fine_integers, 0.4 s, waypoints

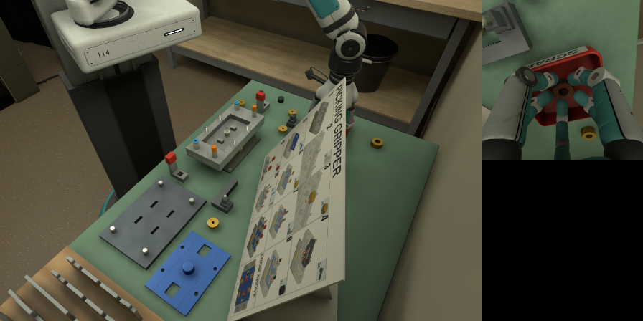R 497 410 22, 0 0 -100, 76 65 0, 32, tips 0 -23 147, 23 -7 147, 14 20 146, -14 18 146, -22 -7 145. Base. Camera 938 -186 636, -57 38 -73, 57 82 -2
49700,40996,2211,13228,28485,-34,3155,0,-2339,14680,2298,-721,14657,1403,2003,14626,-1446,1848,14559,-2169,-658,14506,0,0,0

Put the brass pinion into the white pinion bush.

49698,41089,2882,13227,28484,-36,3353,0,-2484,14596,2330,-744,14670,1418,2047,14646,-1476,2040,14630,-2386,-750,14599,-2,-2,0
